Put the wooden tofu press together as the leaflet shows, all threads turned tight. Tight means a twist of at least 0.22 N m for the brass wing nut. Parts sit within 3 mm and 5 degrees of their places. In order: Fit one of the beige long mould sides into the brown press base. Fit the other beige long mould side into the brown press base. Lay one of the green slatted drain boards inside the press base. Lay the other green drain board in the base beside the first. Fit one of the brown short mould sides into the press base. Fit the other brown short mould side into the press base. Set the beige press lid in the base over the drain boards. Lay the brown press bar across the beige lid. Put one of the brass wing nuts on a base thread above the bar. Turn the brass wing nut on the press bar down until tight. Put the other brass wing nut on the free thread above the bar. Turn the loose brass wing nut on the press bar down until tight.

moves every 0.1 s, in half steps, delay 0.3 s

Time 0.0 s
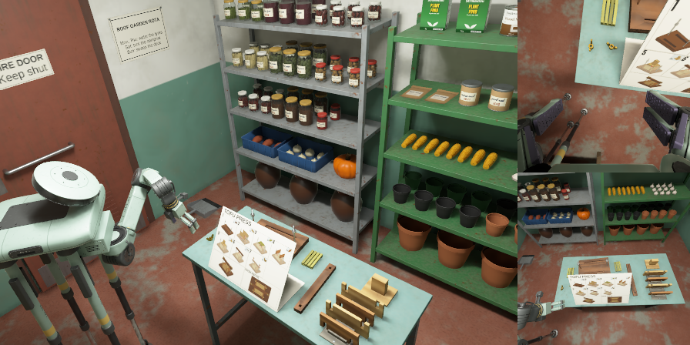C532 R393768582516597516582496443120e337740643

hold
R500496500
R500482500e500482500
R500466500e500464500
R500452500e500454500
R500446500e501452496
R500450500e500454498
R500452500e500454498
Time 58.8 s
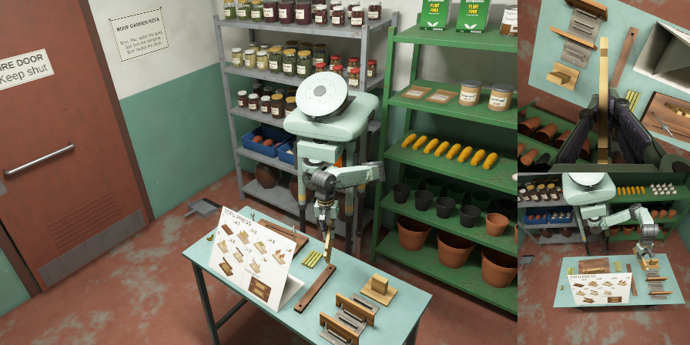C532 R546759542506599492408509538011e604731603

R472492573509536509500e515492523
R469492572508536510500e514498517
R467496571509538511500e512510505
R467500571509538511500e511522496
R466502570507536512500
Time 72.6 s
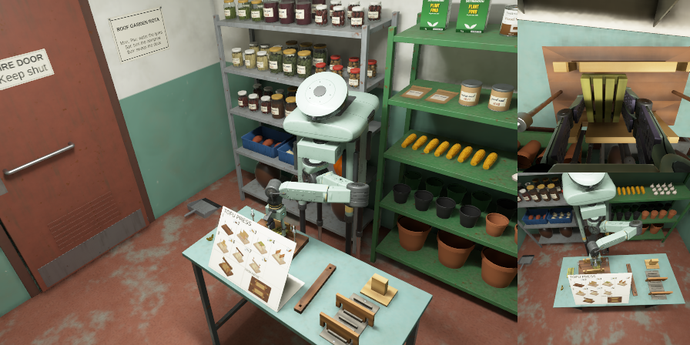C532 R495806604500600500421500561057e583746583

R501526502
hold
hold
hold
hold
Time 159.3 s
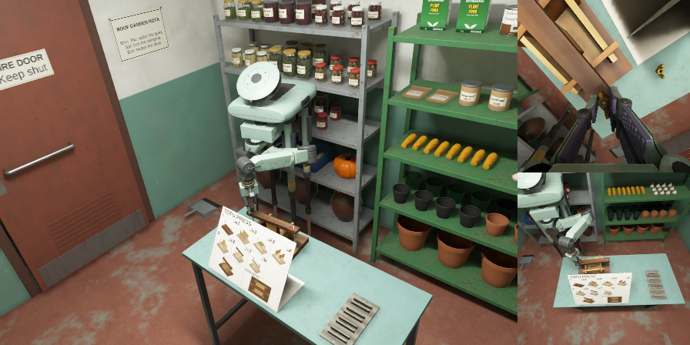C532 R465786628501600500401501488017e540744674

R500500500502616499500e499500498
R500500500502616499500e500508496
R500500500502614499500e499502498
R500500500502614499500e499502498
R501500502502616499500e498496501
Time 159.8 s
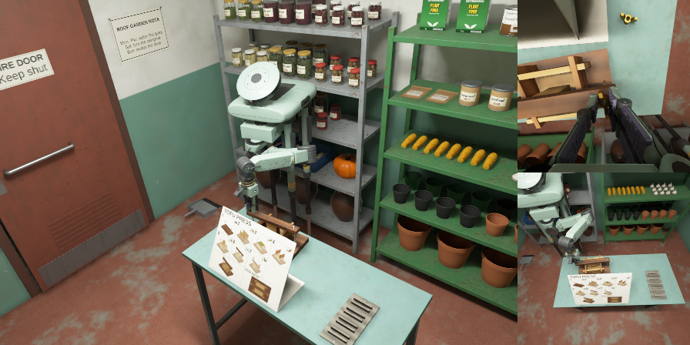C532 R465786628501600500439501580017e540744674

R501500502502616499500e499502498
R501500502502616499500e497496499
R503500501502618499500e499500498
R503500501502616499500e498494501
R502500499502616499500e499500498
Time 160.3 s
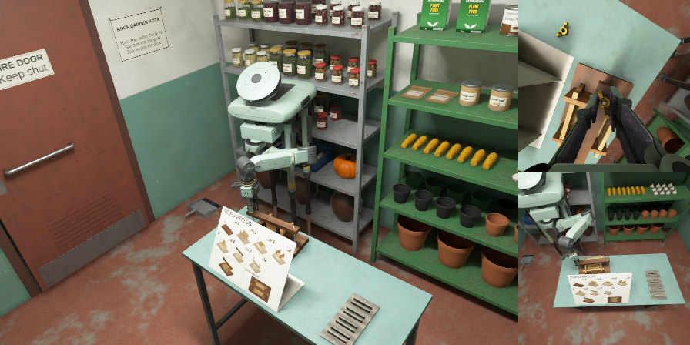C532 R465786628500600499527500596017e540745674

R502500499502614499500e497494499
R502500499502612499500e495500496
R502500499502616499500e498496501
R502500499501616497500
R502500499499610498500
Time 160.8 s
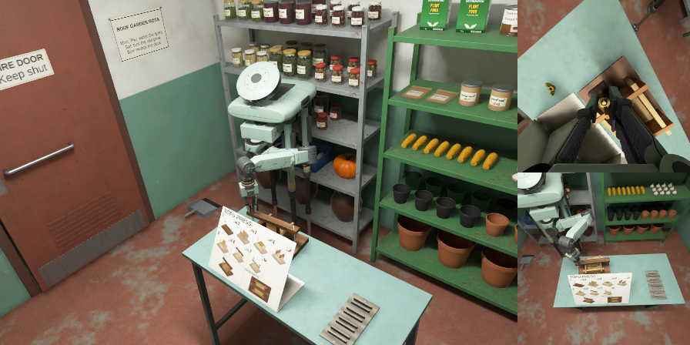C532 R465786628500600500599500514017e540744674

R502500499500582500500e501524490
R502500499500552500513
R502500499500524500500
hold
hold
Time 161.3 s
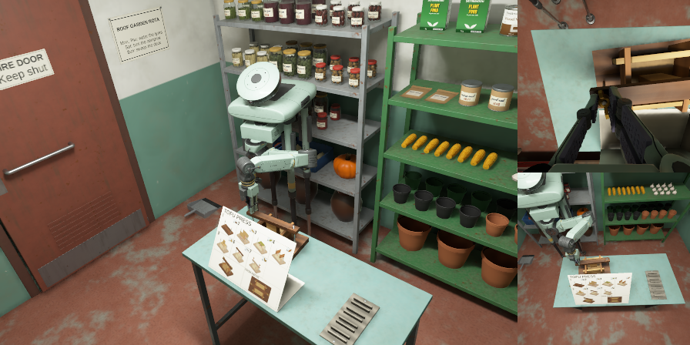C532 R465786628500600500569500427017e540748672

hold
hold
R500500500500456500524
R500500500500412500500
R500500500499392498500
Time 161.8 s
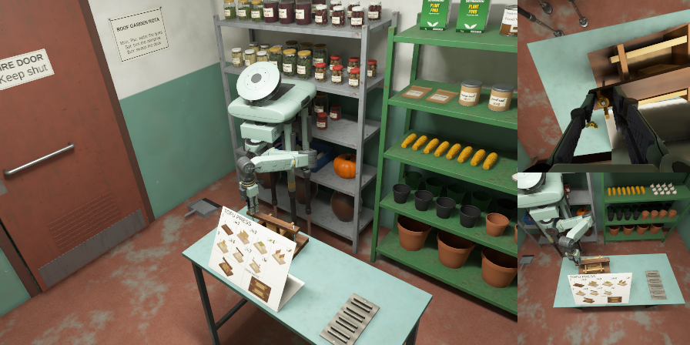C532 R465786628500600500560500420030e540749672

R500500500499392498500
R500500500500390500500e499454523
R500498500498388501500
R500498500498388501500e496472514
R497500499500390500500e498488505
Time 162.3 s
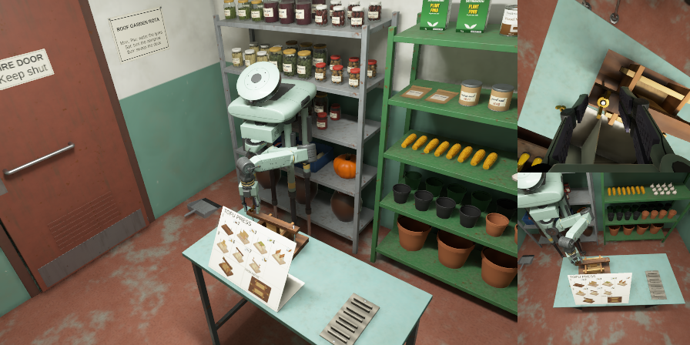C532 R465786628501600500599499487054e540742675

R500502500500390500500e500500500
R500500500500390500500e500500500
R500498500498390501500e503510496
R500500500500390500500e501500502
R500502500500392500500e501506497
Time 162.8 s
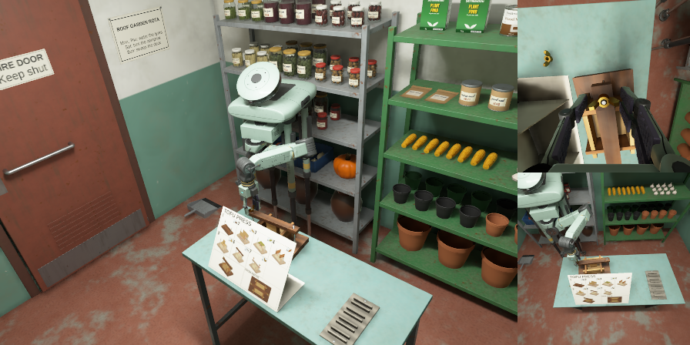C532 R465786628501600500564499577054e539735678

R500500500499390498500e499494503
R500500500499390498500e502502499
R500500500500392500500e499494503
R500500500500390500500e502504499
R500500500500388500500e500500500
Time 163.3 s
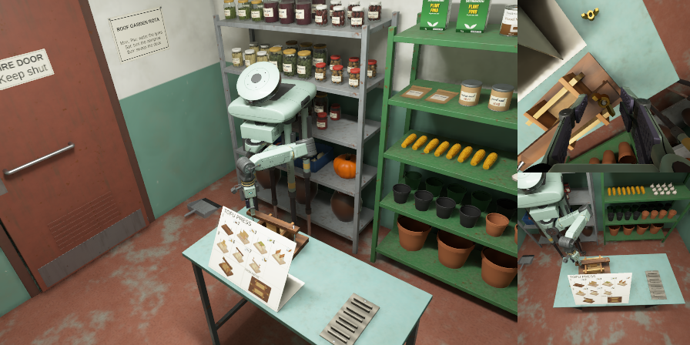C532 R465786628501600500470500596054e539736678

R500500500500392500500e501506497
R500500500499392498500e501498502
R500500500499390498500e500500500
R500500500499390498500e499494503
R500500500498388501500e502504499
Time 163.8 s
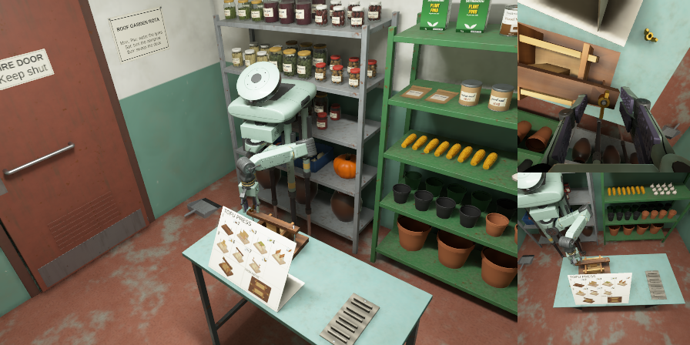C532 R465786628500600501404500528054e539736678

R500500500498392501500e501498502
R500500500500390500500e500502500
R500500500500388500500e498496501
R500500500500390500500e500502500
R500498500500392500500e499494503
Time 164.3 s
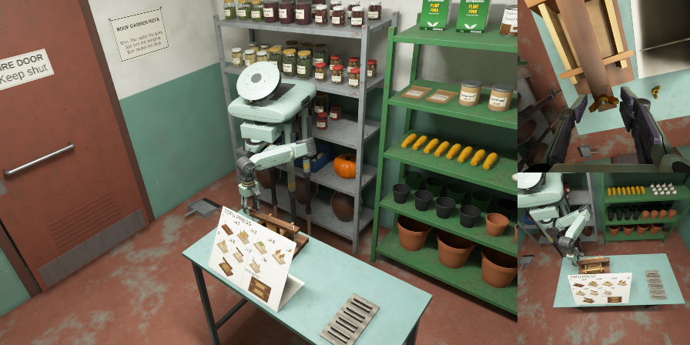C532 R465786628500600500424500435054e539736678

R500500500500392500500e500500500
R500500500500396500500e497490504
R500500500500434500500
hold
hold
